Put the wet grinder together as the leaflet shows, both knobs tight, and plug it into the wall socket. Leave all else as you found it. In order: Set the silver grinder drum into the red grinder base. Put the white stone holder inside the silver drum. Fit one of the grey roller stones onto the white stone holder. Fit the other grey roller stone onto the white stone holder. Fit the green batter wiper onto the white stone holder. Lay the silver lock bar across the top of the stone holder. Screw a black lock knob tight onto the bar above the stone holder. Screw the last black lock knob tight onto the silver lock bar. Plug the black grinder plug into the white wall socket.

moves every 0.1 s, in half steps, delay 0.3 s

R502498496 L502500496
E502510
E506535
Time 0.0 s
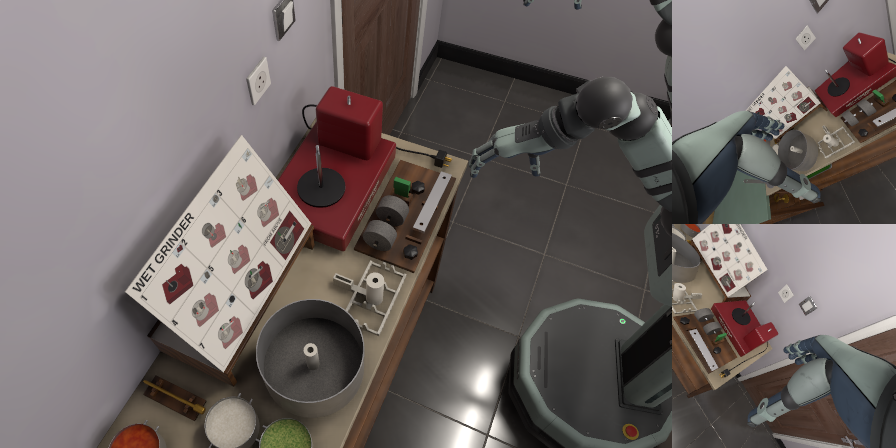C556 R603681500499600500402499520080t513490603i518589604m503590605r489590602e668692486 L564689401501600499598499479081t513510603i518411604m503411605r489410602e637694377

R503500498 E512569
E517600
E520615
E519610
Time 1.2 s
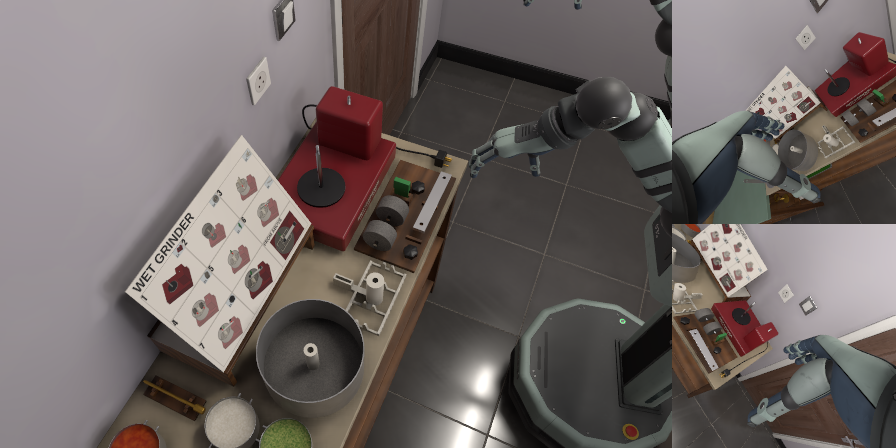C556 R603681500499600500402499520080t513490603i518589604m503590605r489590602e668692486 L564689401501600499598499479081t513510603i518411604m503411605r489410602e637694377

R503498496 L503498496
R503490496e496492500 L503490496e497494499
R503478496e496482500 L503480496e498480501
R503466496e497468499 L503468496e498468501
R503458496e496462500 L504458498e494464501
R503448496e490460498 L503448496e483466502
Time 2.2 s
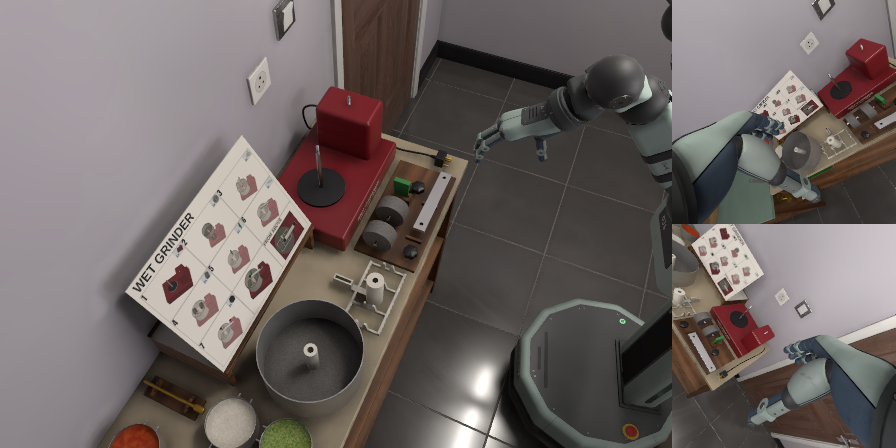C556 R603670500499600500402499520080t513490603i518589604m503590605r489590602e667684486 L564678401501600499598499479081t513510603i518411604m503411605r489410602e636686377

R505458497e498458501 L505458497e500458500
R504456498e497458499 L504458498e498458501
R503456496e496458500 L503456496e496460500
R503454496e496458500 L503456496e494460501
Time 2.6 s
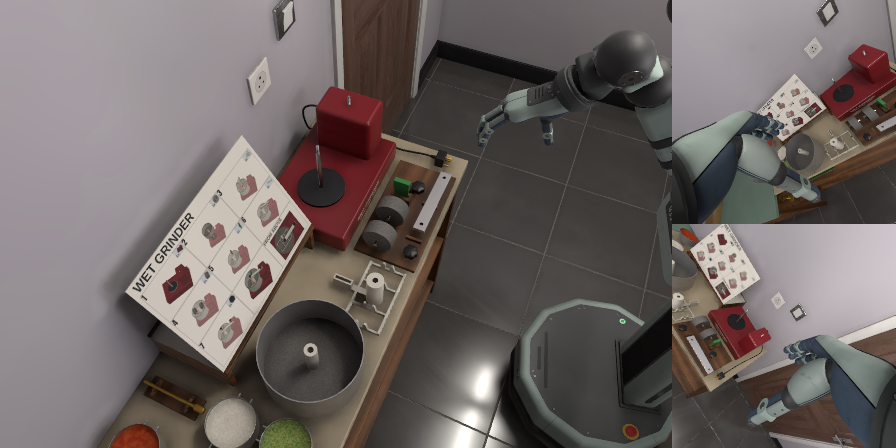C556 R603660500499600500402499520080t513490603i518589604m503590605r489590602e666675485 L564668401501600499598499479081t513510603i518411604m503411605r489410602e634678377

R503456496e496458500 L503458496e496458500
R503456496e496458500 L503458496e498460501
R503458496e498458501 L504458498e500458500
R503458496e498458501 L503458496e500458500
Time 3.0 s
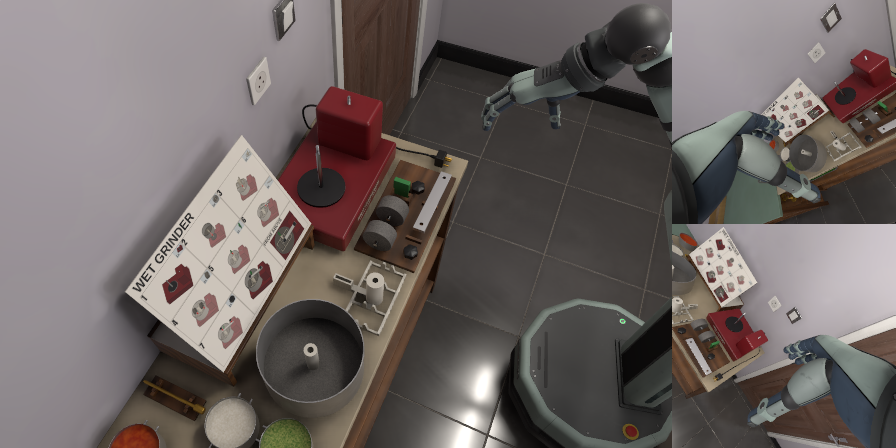C556 R603651500499600500402499520080t513490603i518589604m503590605r489590602e666666485 L564659401501600499598499479081t513510603i518411604m503411605r489410602e634669377

R504458498e498458501 L504458495e500458500
R503456496e496460500 L504458495e496460502
R503458496e496460500 L503458496e496460502
R503464496e502456504 L501464497e507454501
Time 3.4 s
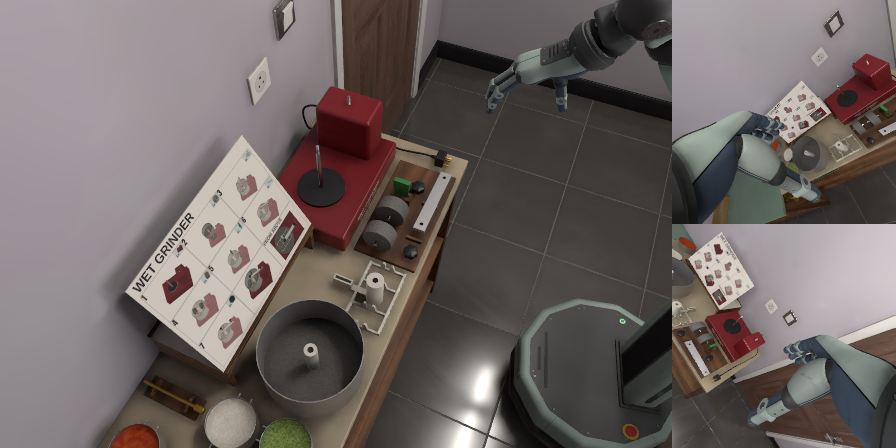C556 R603642500499600500402499520080t513490603i518589604m503590605r489590602e666657485 L564650401501600499598499479081t513510603i518411604m503411605r489410602e635660377

R503474496e507460505 L503474496e516452501
R505484497e504476503 L505486497e512472501
R505494497 Le500494500
hold
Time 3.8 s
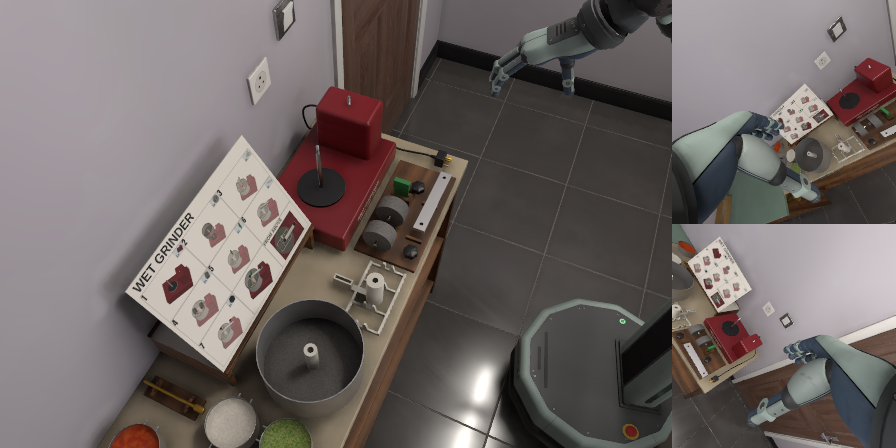C556 R603634500499600500402499520080t513490603i518589604m503590605r489590602e667647486 L564642400501600499598499479081t513510603i518411604m503411605r489410602e636650377

hold
hold
hold
Re504496495
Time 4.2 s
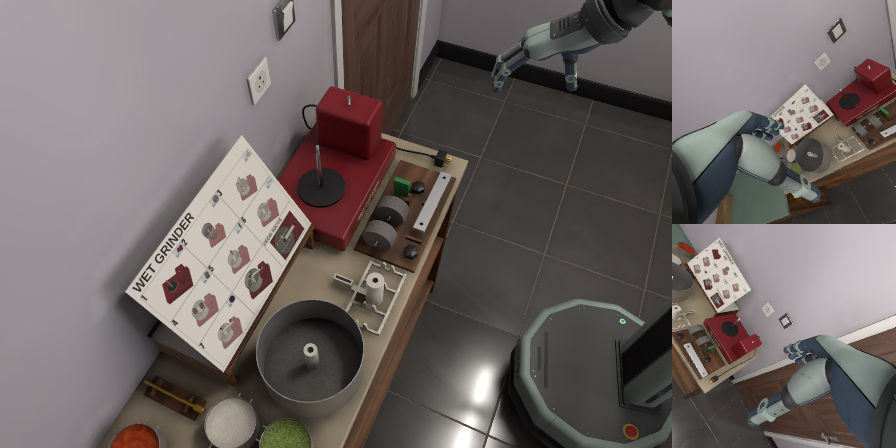C556 R603633501499600500402499520080t513490603i518589604m503590605r489590602e668644486 L564641401501600499598499479081t513510603i518411604m503411605r489410602e637646377

Re515490490
Re521486485
Re520486483
R496510497501502502500t500503501i500497501m500496500r500496500 L505512497500502500500t500497501i500503501m500504500r500504500
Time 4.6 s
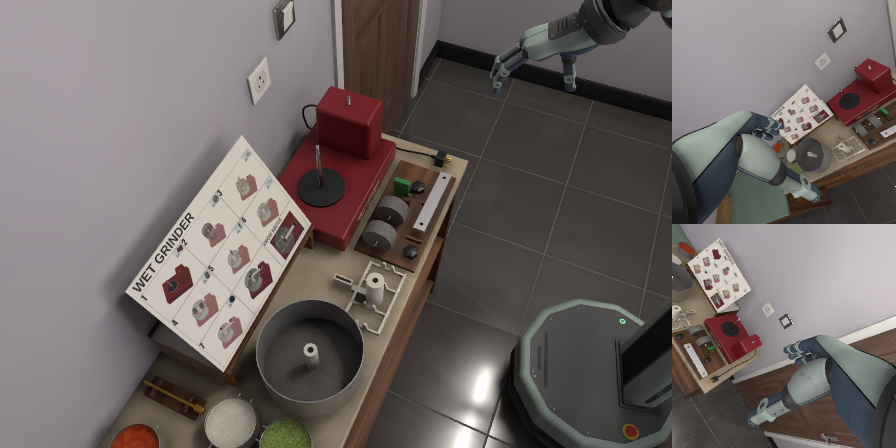C556 R603633500499600500402499520080t513490603i518589604m503590605r489590602e668644486 L564641401501600499598499479081t513510603i518411604m503411605r489410602e637647377

R488528499499506503500t500507501i500493501m500493500r500493500 L506532499502506499500t500493501i500507501m500507500r500507500
R480550501497510504500t500510501i500490501m500490500r500490500 L512554501503512501500t500490501i500510501m500510500r500510500
R474570502496512505500t500511500i500489500m500489500r500490500 L516574501500516500500t500489500i500511500m500511500r500511500
R470586499496516505500t500511500i500490500m500489500r500489500 L522590500498520501500t500489500i500510500m500511500r500511500
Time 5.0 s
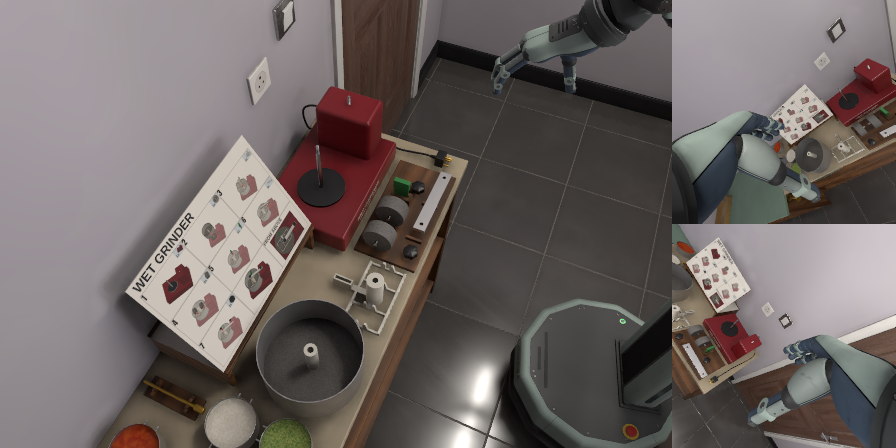C556 R602635500499600500402499521080t513491604i518588605m503588605r490588602e673641483 L564643401501600500598499478081t513509604i518412605m503412605r490412602e638646377

R465594498494518505500t500511500i500490500m500489500r500489500 L522602500498522501500t500489500i500510500m500511500r500511500
R459596499495520507500t500511500i500489500m500489500r500489500 L521606501500524500500t500489500i500511500m500511500r500511500
R456598502496520509500t500512500i500489500m500488500r500489500 L518608504500524500500t500488500i500511500m500512500r500511500
R458600506496520509500t500511500i500490500m500489500r500489500 L520610508500524500500t500489500i500510500m500511500r500511500
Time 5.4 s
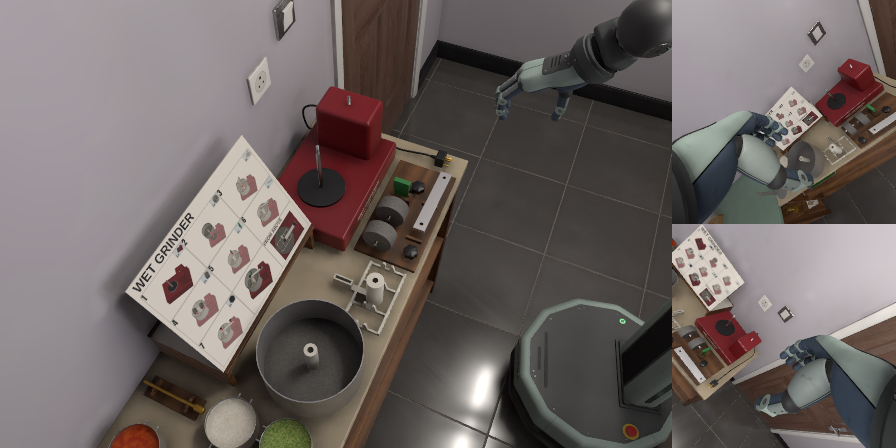C556 R596650501496600497405497531057t513504604i518574605m503574605r490575602e675638474 L568659402501600499594499466057t513496605i518426605m503426605r490425602e647639365

R462602508495518507500t501515498i500492499m500496499r500494500 L523608511500524500500t501485498i500508499m500504499r500506500
R464602509495518507500t500498500i500499500m500499500r500499500 L525606510501524502500t500502500i500501500m500501500r500501500e465530439
R463602507495518507500t500498500i500499500m500498500r500499500 L524608508500522500500t500502500i500501500m500502500r500501500
R460600505495520507500t500501500i500498500m500499500e465520484 L523608506502522499500t500499500i500502500m500501500
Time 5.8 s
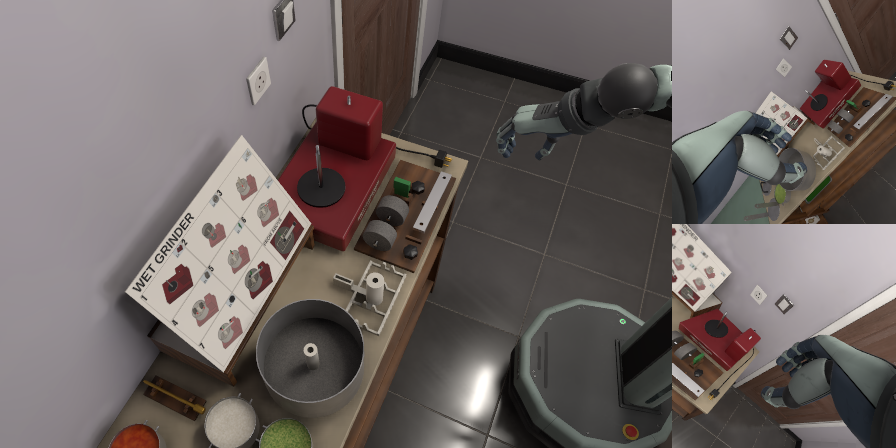C556 R587669501491599495409494542034t513516605i518562606m503562605r490563602e668640456 L570679402501600499588499453034t513484605i518438606m503438605r490437602e646640345

R459600503495520507500t502525492i500486496m500493498r500498500e472514498 L522608507502524499500t502475492i500514496m500506498
R462602504496518506500t500501500i500499500m500499500e472514507 L522608507500524500500t500499500i500501500m500501500
R462602506496518506500i500503501e469516518 L522606507500524500500i500497501
R462600504494518505500t499488503e468516530 L522606507500522500500t499512503
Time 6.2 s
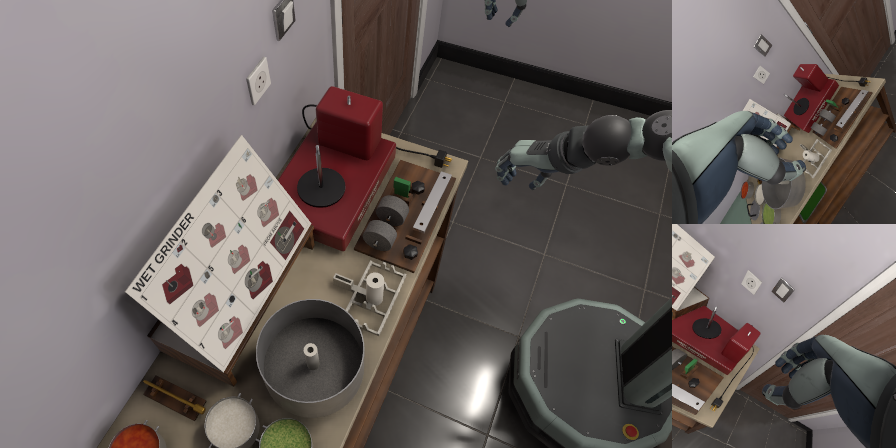C556 R577693502485598491417492556026t513520604i518558605m503559605r490560602e659644449 L576705404500600500578500437026t513480604i518442605m504441605r490440602e639646334

R464598500494518505500e466520535 L523608506500522500500
R467596492497520504500e463526528 L523608506500524500500
R474592484498520501500e462528522 L521606505500524500500
R479588472500518500500e461530516 L521604505501522502500
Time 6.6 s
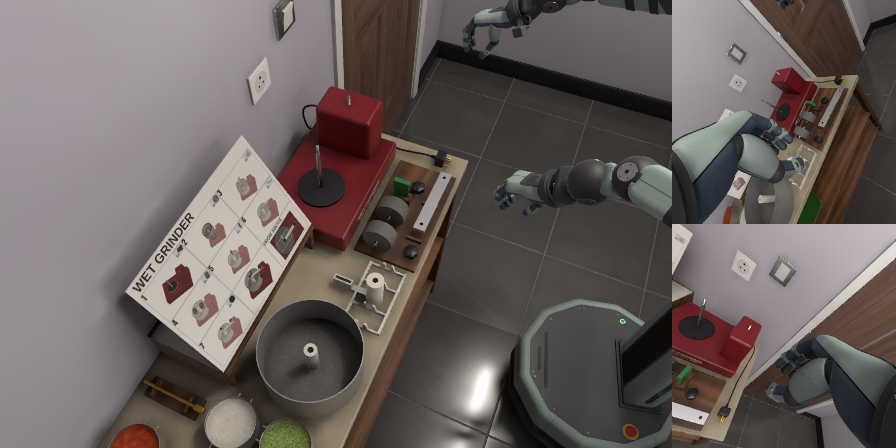C556 R568714503480597490425492566024t513521604i518558606m503558605r490559602e654647452 L580727405500600500566500425024t513479604i518442605m503442605r490441602e631653330

R484584463501518497500e460534509 L522606504501522502500
R490580454502518495500e462536506 L521600505500522500500
R494576445501518493500e461538495 L518588504500520500500
R500574435502518490500e461542489 L515570503500516500500
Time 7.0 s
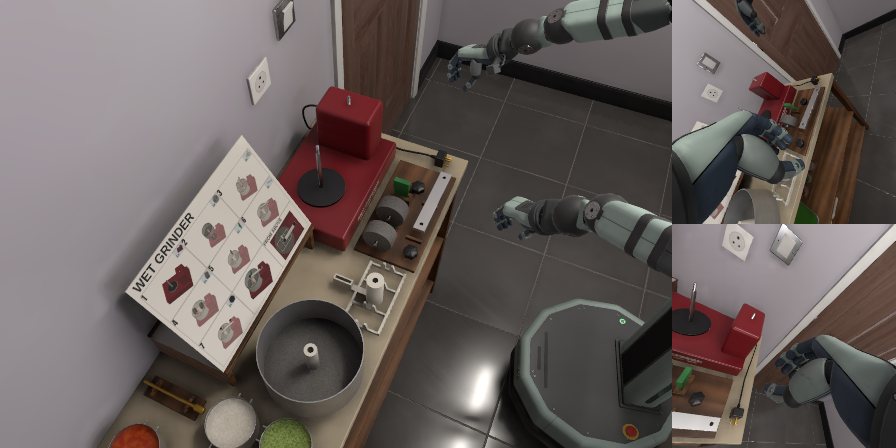C556 R562734499478597491435492576025t513521604i518558606m503558605r490559602e646652457 L584750407500600500552500415025t513479604i518442606m503442605r490441602e621662330

R505570426504518487500e461544486 L513552503500512500500
R510566419503518485500e461550486 L508530503
R513564415503518485500e459558481
R513560419503516485500e460564478 L503500501
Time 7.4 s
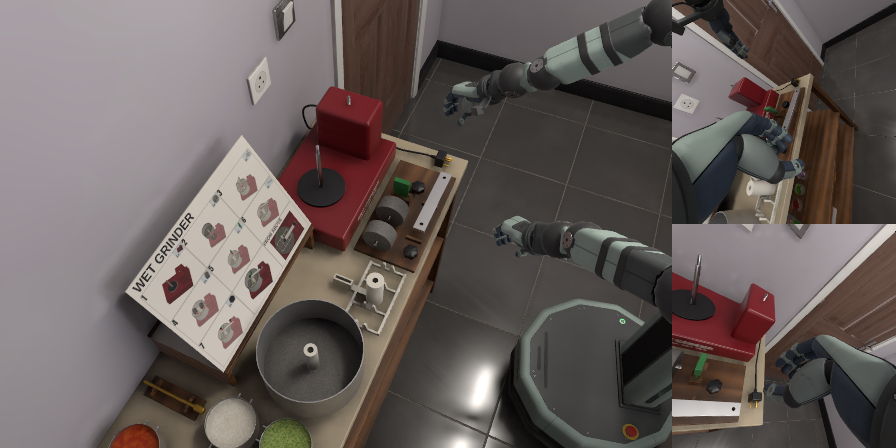C556 R561748488482598494444495583025t513521604i518558606m503558605r490559602e639659456 L587766408500600500541500409025t513479604i518442606m503442605r490441602e612673332

R512554427504516487500e463568476
R511544443503512489500e469562480
R509532460503508492500e478550484 L503498501
R506518477502504495500e486534489
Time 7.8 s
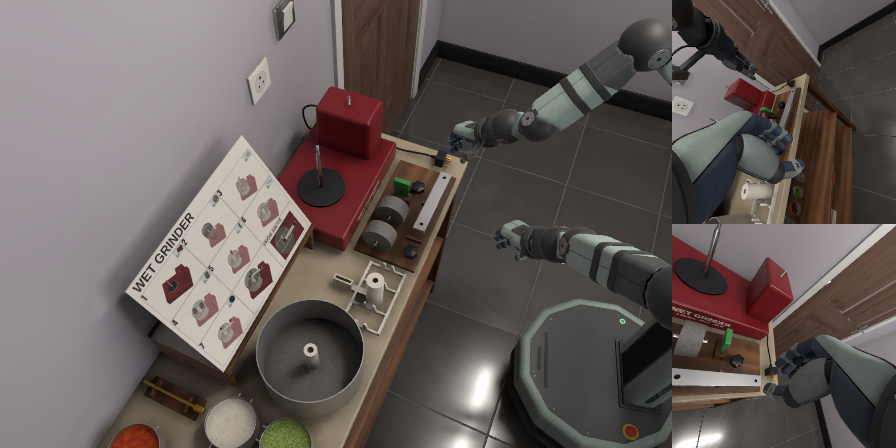C556 R563762471493600498455499589025t513521604i518558606m503558605r490559602e632670452 L587770408500600500539500408025t513479604i518442606m503442605r490441602e611675332

hold
hold
hold
hold
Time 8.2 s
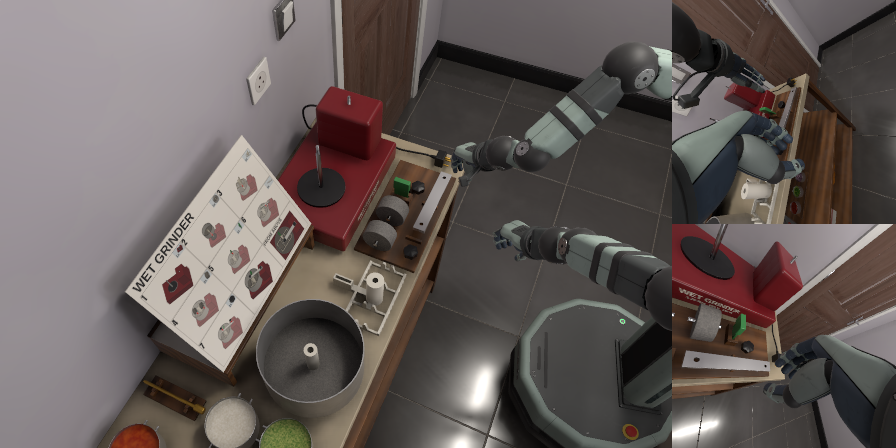C556 R565770461500600500461500592025t513520604i518558606m503558605r490559602e627679449 L587770408500600500539500408025t513479604i518442606m503442605r490441602e611675332

hold
hold
R505496504 L504498503
hold
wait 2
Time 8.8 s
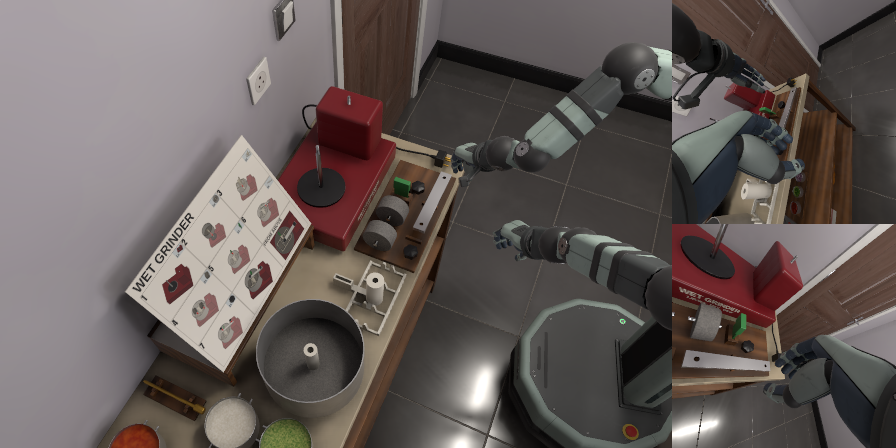C556 R565770461500600500461500592025t513520604i518558606m503558605r490559602e627680449 L587770408500600500539500408025t513479604i518442606m503442605r490441602e611675332

hold
L503498501 B502501500
B506505501
B513511503
B520517504
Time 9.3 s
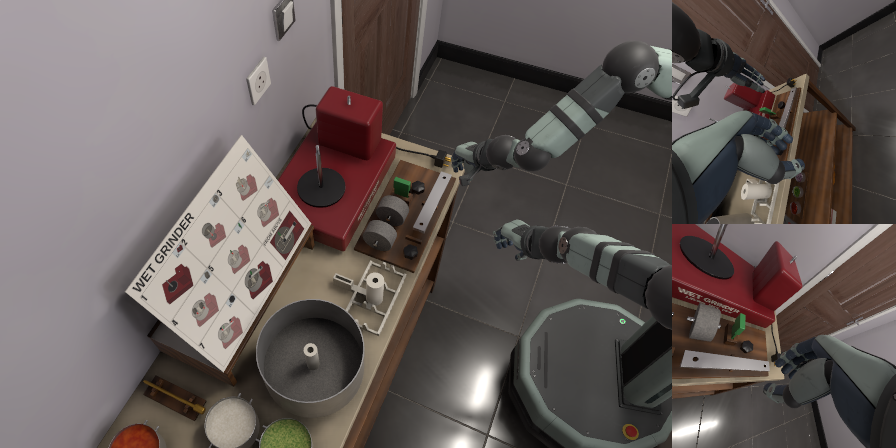C556 R565769462500600500461500592025t513520604i518558606m503558605r490559602e627679449 L587770408500600500539500408025t513479604i518442606m503442605r490441602e611675332

B527522505
B533526506
B538530507
B542534508
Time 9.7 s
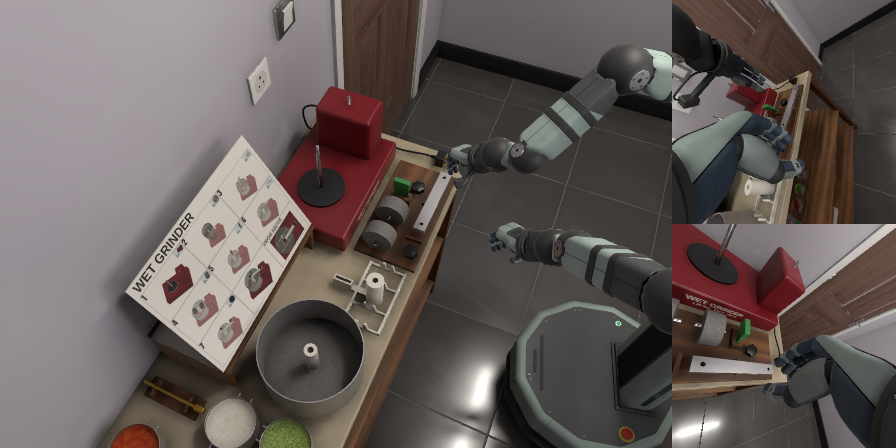C556 R560769459499600500460500592025t513520604i518558606m503558605r490559602e621680446 L583769405500600500540500408025t513479604i518442606m503442605r490441602e606675329

B546538509
B549540510
B552542510
B554543510
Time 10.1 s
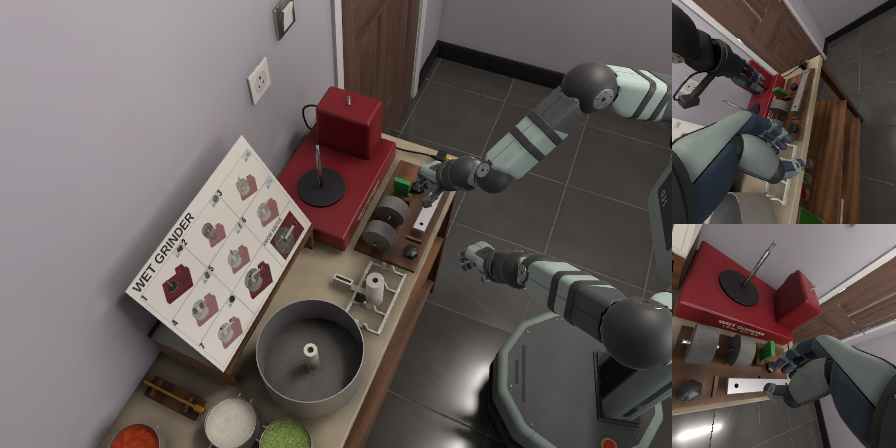C556 R541770447500600500458500591025t513520604i518558606m503558605r490559602e603680435 L565770393500600500541500409025t513479604i518442606m503442605r490441602e590675318

B554544510
B553544510
B552543510
B551541510
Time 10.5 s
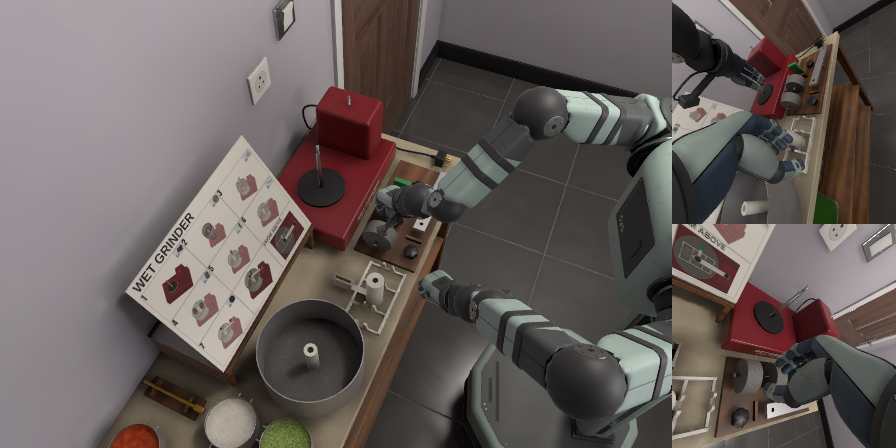C556 R515769429500600500456500590025t513520604i518558606m503558605r490559602e578680420 L541770377500600500544500410025t513479604i518442606m503442605r490441602e568675302

B548538510
B544536509
B540532507
B535528506
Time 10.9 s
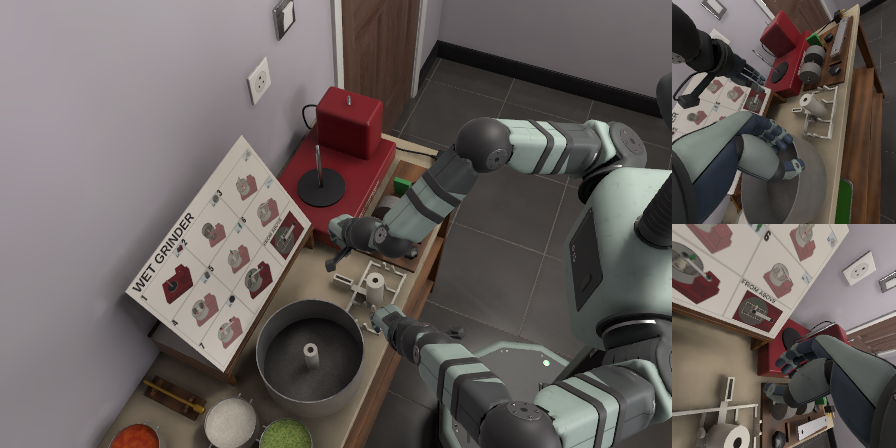C556 R489769410500600501453499588025t513520604i518558606m503558605r490559602e552679403 L516770358500600501547500412025t513479604i518442606m503442605r490441602e546675285

B529523506
B523519505
B517514503
B510508501
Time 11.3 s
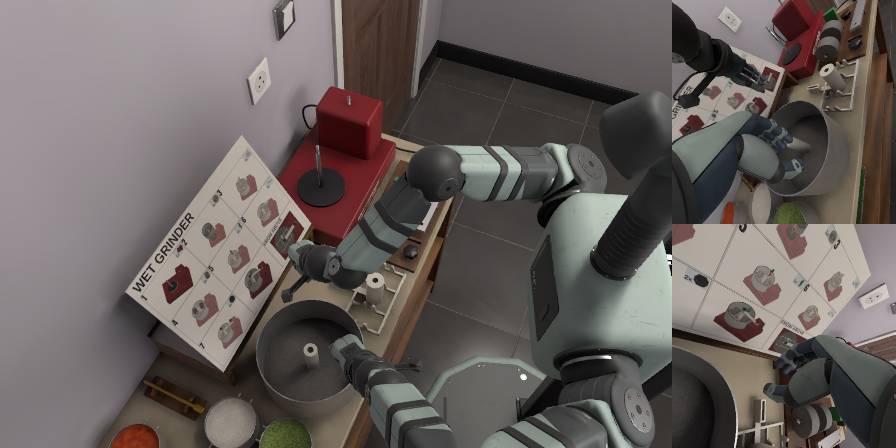C556 R469770395500600501451499587025t513520604i518558606m503558605r490559602e533679390 L497770344500600501549500413025t513479604i518442606m503442605r490441602e529675272

hold
hold
hold
hold
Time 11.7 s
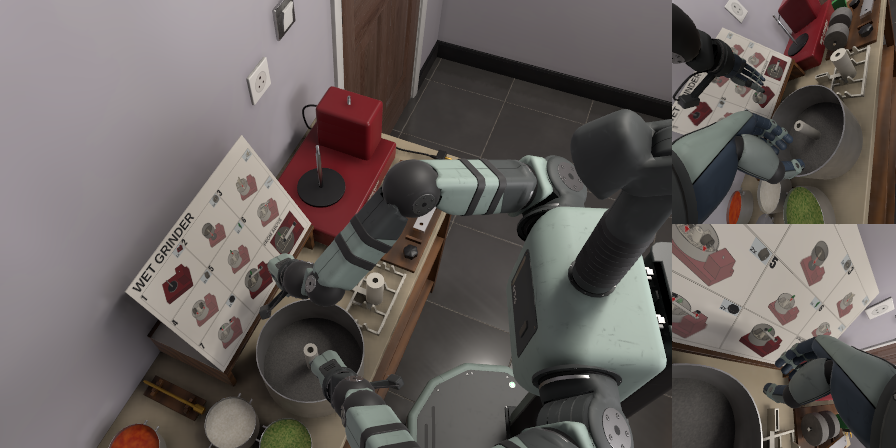C556 R460769388500600501450499587025t513520604i518558606m503558605r490559602e524679384 L489770337500600501549500413025t513479604i518442606m503442605r490441602e522675266

hold
R497518497i500498500r500499500e490522502 L499520496i500502500r500501500
R497538497t500503500i500497500m500499500r500498500e481542507 L501540497t500497500i500503500m500501500r500502500
R496560495t501513497i500492498m500497499e476564509 L504562499t501487497i500508498m500503499r500502500
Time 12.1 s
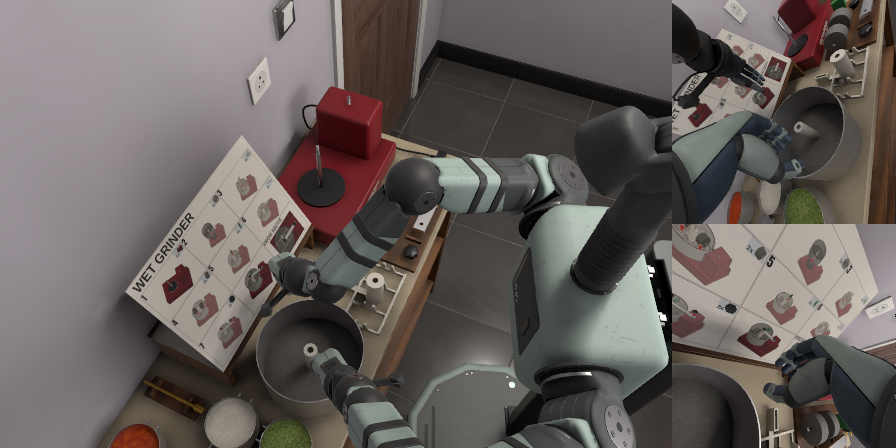C556 R461769389500600500450500587025t513520604i518558606m503558605r490559602e524679384 L490769338500600500549500413025t513479604i518442606m503442605r490441602e522675266

R496572495t500502500i500498499m500499500e477574502 L504574499t500498500i500502500m500501500
R498572494500498500500t500498500i500502500m500499500e482574496 L504574499t500502500i500498500m500501500
R498564494t499494502e487568500 L503566497
R501556497t500497501 L503558497498498501500t500503501
